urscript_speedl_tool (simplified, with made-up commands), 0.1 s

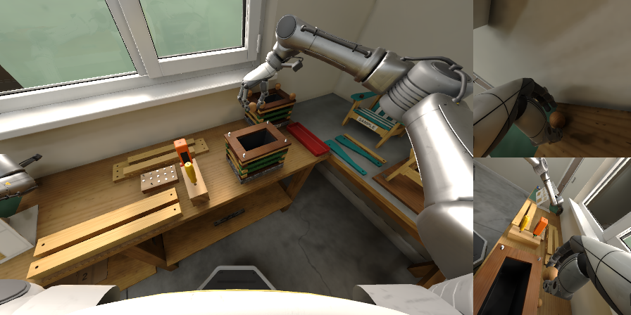R 63 327 549, 0 100 0, -99 0 -12, 23, tips 15 31 134, 25 69 135, 6 71 135, -11 65 131. L -893 584 364, -18 98 6, 94 19 -30, 44, tips 14 -21 134, 25 -81 135, 6 -81 136, -11 -82 131. Base. Head 0 49. Camera 617, 0 75 66, 100 0 0

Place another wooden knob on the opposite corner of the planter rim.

right: speedl(in_tool([0.000, 0.000, 0.000, 0.00, 0.00, 0.00]), a=5)
right: rq_move(235)
right: set_thumb([0.000, 0.000, 0.000])
right: set_index([0.000, 0.000, 0.000])
right: set_middle([0.000, 0.000, 0.000])
right: set_ring([0.000, 0.000, 0.000])
left: speedl(in_tool([0.000, 0.013, 0.019, 0.00, 0.00, 0.00]), a=5)
left: rq_move(146)
left: set_thumb([0.000, 0.000, 0.000])
left: set_index([0.000, 0.000, 0.000])
left: set_middle([0.000, 0.000, 0.000])
left: set_ring([0.000, 0.000, 0.000])
set_base([0.000, 0.000, 0.00])
set_head([0.00, 0.00])
